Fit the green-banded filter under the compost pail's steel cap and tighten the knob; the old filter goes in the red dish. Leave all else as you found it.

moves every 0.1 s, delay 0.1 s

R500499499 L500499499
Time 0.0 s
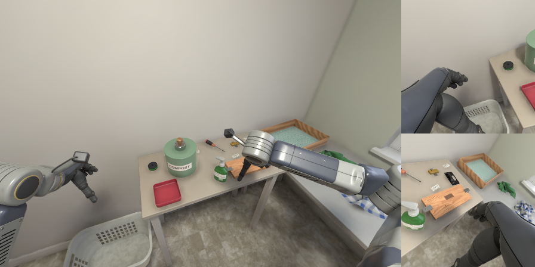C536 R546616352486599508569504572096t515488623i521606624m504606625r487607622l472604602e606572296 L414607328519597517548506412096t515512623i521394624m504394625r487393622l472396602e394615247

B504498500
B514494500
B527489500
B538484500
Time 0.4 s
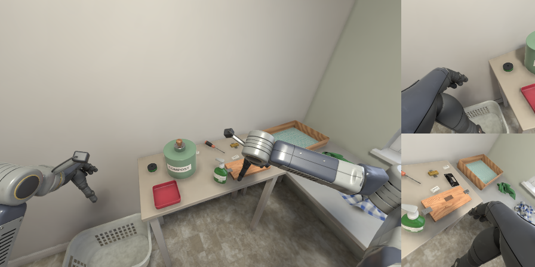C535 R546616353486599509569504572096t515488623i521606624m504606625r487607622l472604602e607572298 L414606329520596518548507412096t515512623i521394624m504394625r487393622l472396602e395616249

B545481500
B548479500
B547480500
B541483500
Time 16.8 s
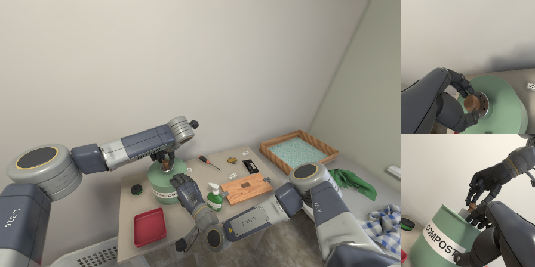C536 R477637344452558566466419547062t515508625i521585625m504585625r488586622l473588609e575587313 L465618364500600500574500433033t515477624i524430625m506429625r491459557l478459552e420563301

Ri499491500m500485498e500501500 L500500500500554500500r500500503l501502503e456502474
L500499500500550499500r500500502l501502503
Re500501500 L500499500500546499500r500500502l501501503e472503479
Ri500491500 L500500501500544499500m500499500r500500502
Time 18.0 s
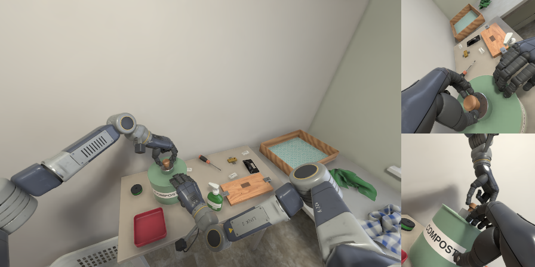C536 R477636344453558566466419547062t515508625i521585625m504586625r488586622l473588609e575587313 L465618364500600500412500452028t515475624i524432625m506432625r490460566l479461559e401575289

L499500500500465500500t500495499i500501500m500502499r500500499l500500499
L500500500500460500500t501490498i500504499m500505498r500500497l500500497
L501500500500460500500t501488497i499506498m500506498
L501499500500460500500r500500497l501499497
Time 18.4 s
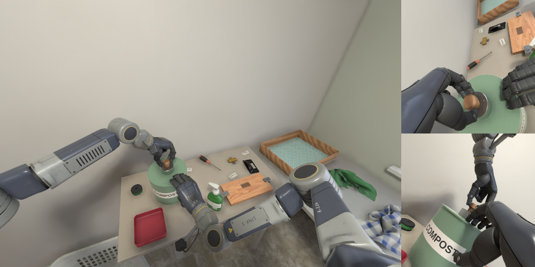C536 R477636344453558566466419547062t515508625i521585625m504586625r488586622l473588609e575587313 L465618364500600500448500415024t515473624i524433625m506433625r490460564l479461557e397566287

L501499500500458500500t501488497i499506499m500507498r500500497l501499498
L500499500501456500500r500500497l501499498
L500499500501453500500r500500497l500500498
L500500500500449500500r500500497l500500498e537496524
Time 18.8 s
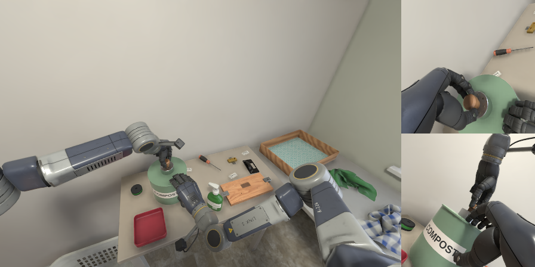C536 R477636344453558566466419547062t515508625i521585625m504586625r488586622l473588609e575587313 L465618364500600500509500400023t515472624i524433625m507433625r490460561l479460554e405561293

L500499500500446500500
L500499500500444500500r500499498l500499498e551500524
L500499500500444500500
L500499500500445500500
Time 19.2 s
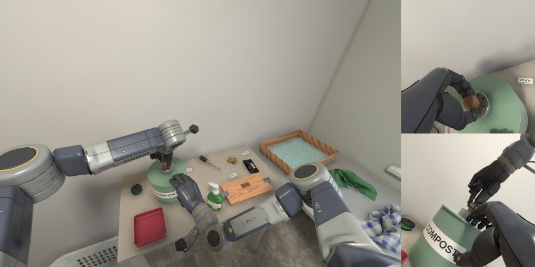C536 R477636344453559566466419547062t515508625i521585625m504586625r488586622l473588609e575587313 L465618364500600500572500430023t515472624i524434625m507434625r490460558l479459553e419561301

L500499500500447500500t502488497r499499499l500499499e554507511
Rm500484498 L500499499500451500500
L500499499500462500500
L499500499500480500500t501488497i499506498r500499499
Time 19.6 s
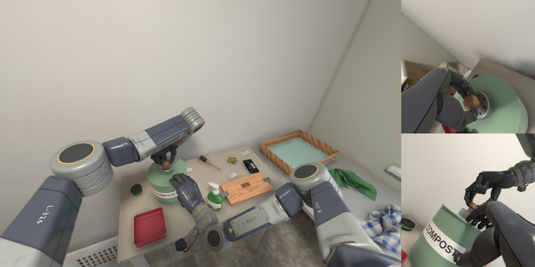C536 R477636344452558566466419547062t515508625i521585625m504586625r488586622l473588609e575587313 L465617364500600500600500502023t515472624i524434625m507434625r490458557l478458551e442564306

L499500499
hold
L499499499
Ri500491499 L499499499500501500500t500493498i499504499m500504498
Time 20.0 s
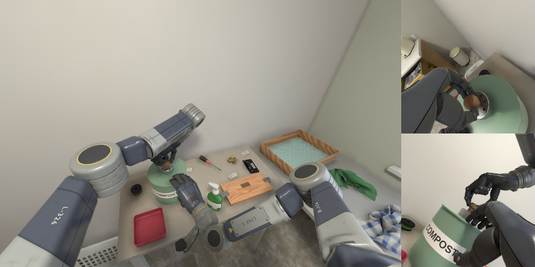C536 R477636344452558566466419547062t515508625i521585625m504586625r488586622l473588609e575587313 L465618364500600500598500520023t516472624i524433625m507434625r490458556l478458551e448565306

L499499499500503500500t500499500i500501500m500501500
L499499500500510500500t500501500i500499500m500499500
L499499500500526500500t500502500i500497500m500497500e472495498
L499500500500540500500t500503500i500497500m500497500
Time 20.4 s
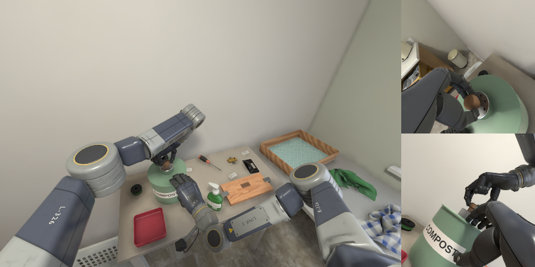C536 R477636344452558566466419547062t515508625i521585625m504586625r488586622l473588609e575587313 L465617364500600500599500513026t516473624i524432625m507433625r490458556l478458551e445565306

Ri499492500 L499501500500549500500m500498500e452490492
L499501500499553500500
L499500499499555500500t499501500m500499500r500500503l500502503
L500500499500555499500t499501500i500499500m500499500r500501504l500501503e450496480
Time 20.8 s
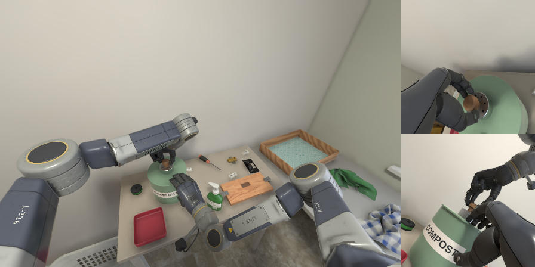C536 R477636344453558566466419547062t515508625i521585625m504586625r488586622l473588609e575587313 L465617365499600500584501446031t516476624i524430625m507430625r490458556l478458551e425561303

L500500499500555499500r500501503l501502506
Ri500492501 L500500499500554499500t499501500r500501506e456503474
L501500500500549499500r500501505l500500503e465502476
L501500500500544499500r500501505l500500502
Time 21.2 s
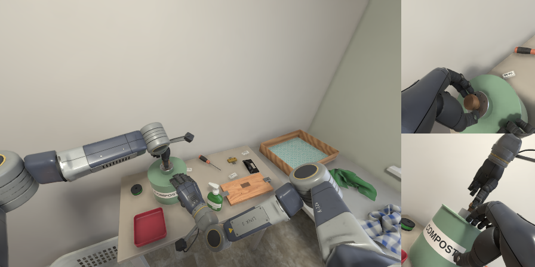C536 R477637344453559566465419547062t515508625i521585626m504586625r488586622l473588609e575588313 L465618364500600500508500400033t515477624i524429625m507429625r490459562l479460557e401561291

Re498502500 L500500500500541500500r500500502l500500502e483511486
L499500501500539500500r500500501l501501502
Ri500491500 L500500501500539499500
L500500501500539499500
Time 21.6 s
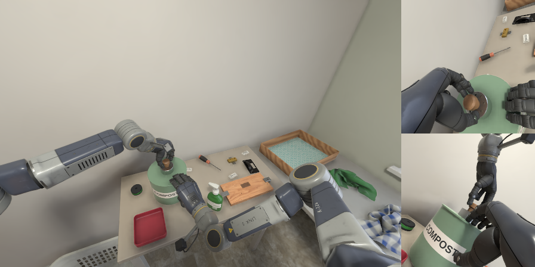C536 R477636344453559566466419547062t515508625i521586626m504586625r488586622l473588609e575587313 L465618364499600500455499410033t515477624i524429625m507429625r490460566l479460559e397565287

L500500500500540500500e510519507
L501501500501536500500t500496500i500505500m500505500
Ri500491499m500483497 L501500500501519500500
L500500499500498500500t500496500i500505500
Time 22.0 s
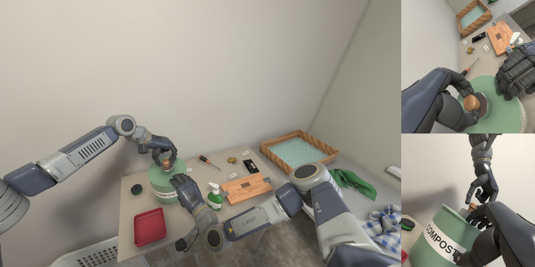C536 R477636344453558566466419547062t515508625i521586626m504586625r488586622l473588609e575587313 L465617364500600500414500449032t515477624i524430625m507430625r490460566l479461560e400573289

L500500499500478501500t500499500i499500500m500500499e490488493
L499500500500465501500t501494498i499502499m499503498r500500499l500500499
L500500500500461500500t501488497i499504498m499506497r500500497l500500497
L500500500500461499500t501488497i499506498
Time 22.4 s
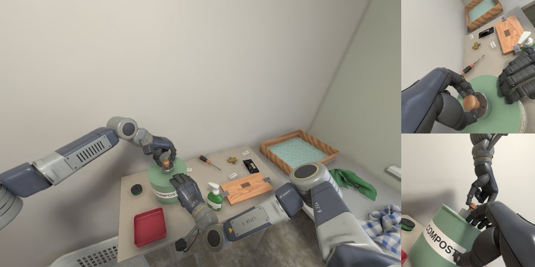C536 R477636344453558566465419547062t515508625i521585625m504585625r488586622l473588609e575587313 L465618364499600500435499424025t515473624i523433625m506433625r490460565l479461559e396567287

L500499500500461499500i499507499m500506499r500500497l501500497e505484505
Ri501492500 L501499500500459500500m500506499r500500497l501499498
Rm501484498 L501499500500457500500t501489497m500507498l501499498e521485516
L500499500500454500500t501488497r500500497l500500498
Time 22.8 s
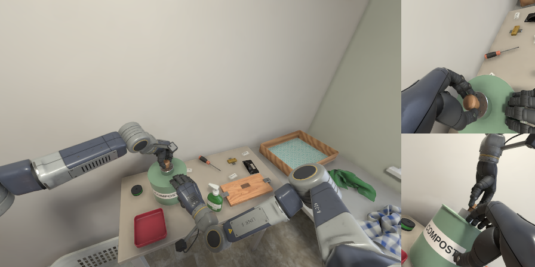C536 R477638344453559566465419547062t515508625i521585625m504585625r488586622l473588609e575588313 L465619364500600500482500402023t515473624i523434625m506434625r490460562l479461556e399563289

L500499500500449500500
L500499500500445500500r500499497l500500498e546496526
R500509499i499492500 L500499500500444500500
L500499500500444500500e553504521
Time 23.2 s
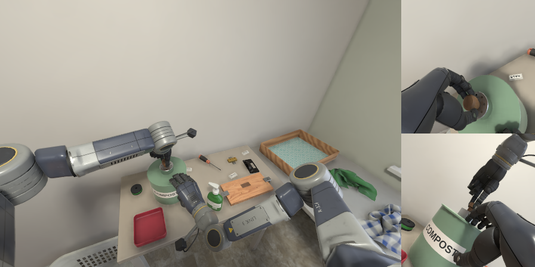C536 R477636344453558566466419547062t515508625i522585625m505586625r488586622l473588609e575587313 L465617364500600500562500422023t515473624i523434625m506434625r490460558l479460553e419558300

Rm500483497 L500499499500445500500m500506498r499499498l500499499
L500499499499447500500
L500499499499451500500
L500499498500460500500t500492499i500504499m500504499
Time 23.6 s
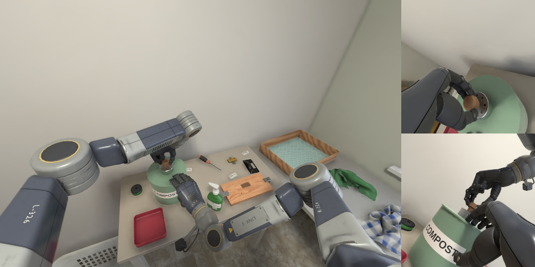C536 R477636344453559566466419547062t515508625i521585625m504585625r488586622l473588609e575587313 L465617364500600500598500482023t515473624i523434625m506434625r490459557l478459552e436562305

L500499498t500498500i500501500m500501500r500500501
Rm500484498 L500500499500503500500t500501500i500499500m500499500e500496500
L499500499500524500500t500503500i499498500m500498500
L499500500500540500500t500504500i499497500m500497500
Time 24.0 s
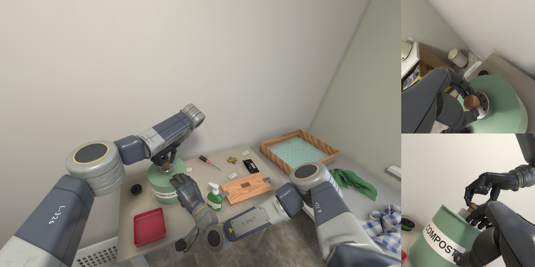C536 R477636344452558566466419547061t515508625i521585625m504585625r488586622l473588609e575587313 L465617364500600500599500514025t516473624i524433626m506433625r490459557l478459552e445563306

Rm500484498 L498500501500549500500e451491492
L499501500499553500500t500501500i500497500l500501501
L499500499499554500500t500501500m500499500r500500502l501502503e449492484
L500500499500555499500r500501506l501501505e450493480
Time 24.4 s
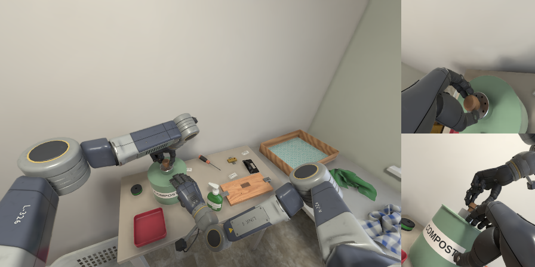C536 R477636344453559566466419547061t515508625i521585625m504585625r488586622l473588609e575587313 L465618364499600500579500439032t515477624i523429626m506430626r490459557l478460552e421559301

L500500499500555499500
L499500500500554499500i501500500l500501503e455503474
L499500501500550499500r500500502l500500502e465503477
Ri499493501 L500500500500545499500r500500502l500500502e474505481
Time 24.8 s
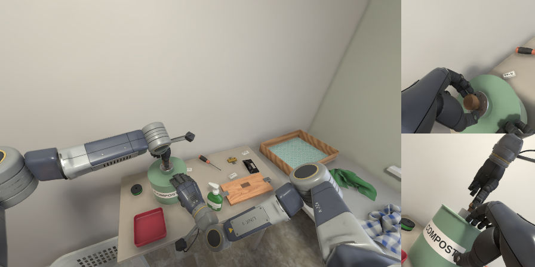C536 R477636344453559566466419547062t515508625i521585625m504585625r488586622l473588609e575587313 L465618364499600500519500402033t515477624i523428626m506429626r490460563l479461557e405558293

L500500500500541499500r500500502
Ri500493500 L499500501500539499500r500500502
L499500501500538499500l500500501e494521495
Rm500484497 L499500501501539500500
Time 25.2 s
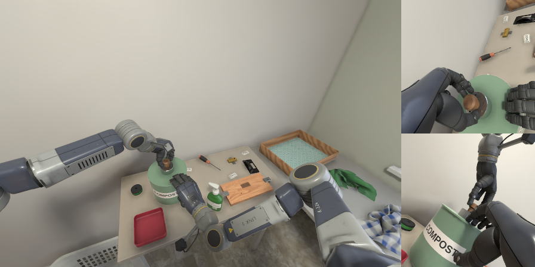C536 R477636344453559566465419547062t515508625i520585626m504586626r488586622l473588609e575587313 L465618364500600500456499410033t515477624i524428626m506429626r490460565l479461559e397563287

L500500500501540500500
L501501500500537500500t500496500i500506500m500505500
L501500500500521500500
L500500499500501500500t500496500e500497501
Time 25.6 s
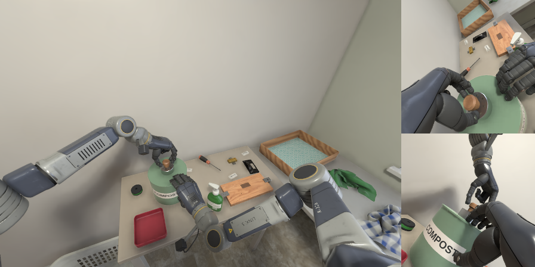C536 R477637344453559566465419547062t515508625i521585626m504585625r488586622l473588609e575588313 L465618364500600500415500448031t515477624i524430626m506430626r490460566l478461560e400573289

L499500499500480501500t500498499i499502499m500501499
L499500500500467501500t500493498i499503498m500503498r500500498l501500498
L500500500501462500500t501489497i499506498m500506497r500500497
Ri500493499m501484497 L500500500501461500500t501488497m500507497l501499497
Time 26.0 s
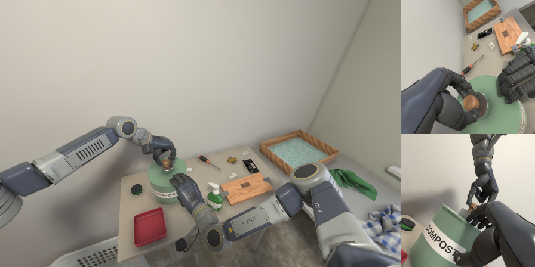C536 R477636344453559566465419547062t515508625i521585626m504585625r488586622l473588609e575587313 L465618364500600500433499426024t515473624i524434625m506433625r490460565l479461559e396566286

L500499500500461500500t501490498m500506498r500500497
L501499500500460499500t501490498r500500497l501500498
L500499500500459499500r500500497l500500498
L500499500500457500500t501488497i499507498m499507498r500500497l500500498
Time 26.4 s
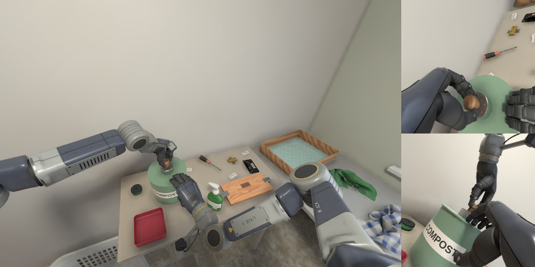C536 R477636344453559566465419547062t515508625i521585625m504585625r488586622l473588609e575587313 L465618364500600500479500402023t515472624i524435625m506433625r490460562l479460556e399559288

L500499500500451500500l500500498e535491523
Ri500494501 L500499500500446500500t501490498m500507498r500499497l500499498
L500499500500445500500t501488497m500507498l500499498e548499524
Rm500484498 L500499500500445500500r500499498l500499498
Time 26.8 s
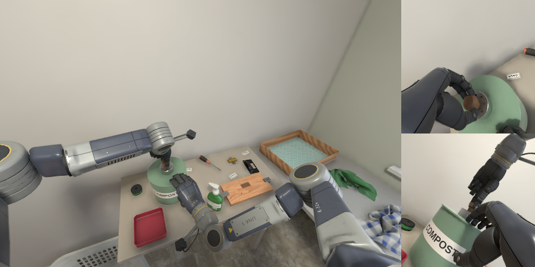C536 R477636344453559566465419547062t515508625i521585625m504585625r488586622l473588609e575587313 L465618364500600500548500413023t515473624i524435625m506434625r490460559l479460553e412556297

Ri500493500 L500499499500445500500r500499498e553508518
Rm500484498 L500499499500445500500l500499499
L500499499500449500500
L500499499500456500500r499499499
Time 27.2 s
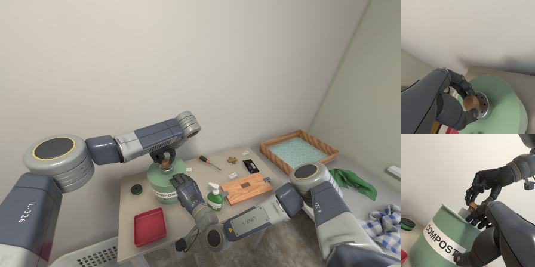C536 R477636344453559566465419547062t515508625i521585625m504586625r488586622l473588609e575587313 L465617364500600501597500477023t515473624i524435625m506434625r490458556l478459551e434559305

L500499498499473500500
L500500498499490500500
hold
hold
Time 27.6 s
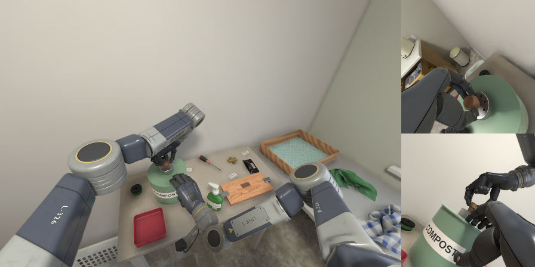C536 R477636344452559566466419547062t515508625i521585625m504585625r488586622l473588609e575587313 L465617364500600500598500521023t516472624i524435625m506434625r490458556l478458551e448563306

L499500499500500500500
hold
hold
hold
L499499499500503499500t499489497i499506499m500506498
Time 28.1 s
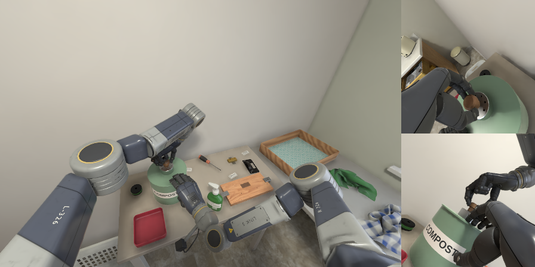C536 R477636344452559566466419547062t515508625i521585625m504585625r488586622l473588609e575587313 L465617364499600500598501522023t516472624i524435625m506434625r490457556l478458551e448563306

L500499499500509499500t500495499i499503499m500503499
L500500500500523500500t500501500i500499500m500499500
L499500500500538500500t500502500i500498500m500498500
L498500500500548499500t499503500i500498500m500497500e452489494
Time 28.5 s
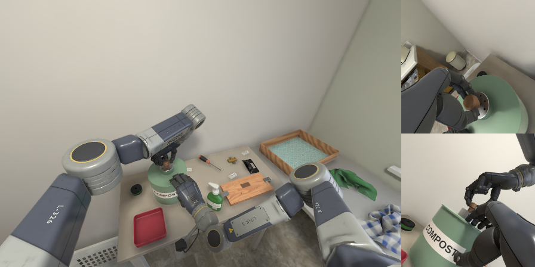C536 R477636344452558566466419547062t515508625i521585625m504585625r488586622l473588609e575587313 L465617364499600500600501498025t517473624i524433625m506433625r490457556l478458551e438562306

L498500500500553499500t499503500i500497500m500497500
L499501499499555500500i500498500e448490484
Ri499494500 L500501499500555500500i500498500m500498500r500500501l500500501
L499500499500555500500r500500503l501502503e451498477
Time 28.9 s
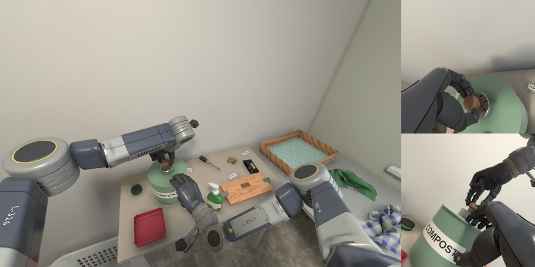C536 R477636344453559566466419547062t515508625i521585625m504585625r488586622l473588609e575587313 L465617364500600500575500434031t516476624i524431625m506430625r490457556l478458551e421558302

L499500500500554499500t499501500i500499500r501503505l501503504
L499500500500550499500r500502506l500501504e464504477
L500500500500546499500r500501503l500500503e474502481
L500500501500543499500r500500502l500500503
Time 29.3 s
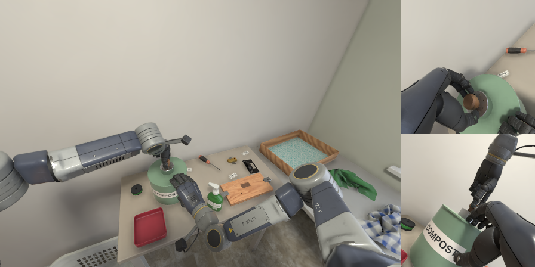C536 R477636344453559566465419547062t515508625i520585625m504586625r488586622l473588609e575587313 L465618364499600500505500400033t515477624i524429625m506429625r490460561l478461555e403558291

Ri500493500 L499499501500540499500r500500502
L499500501500538499500e492520495
L499500501500538500500r500500502l501500502
L500500501501539500500r500500502
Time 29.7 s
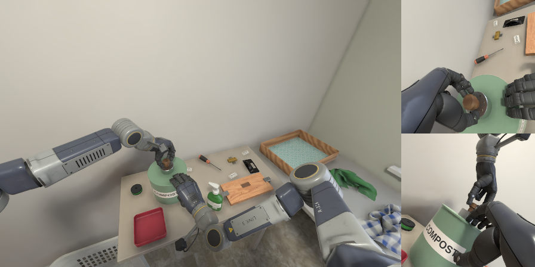C536 R477636344453559566465419547062t515508625i521585625m504585625r488586622l473588609e575587313 L465617364500600500440500420033t515477624i524429625m506429625r490460564l478461558e397566287

Ri501493500 L501501500500539500500r500500502
L500501499500526500500
hold
Ri500493499 L500500500500502500500
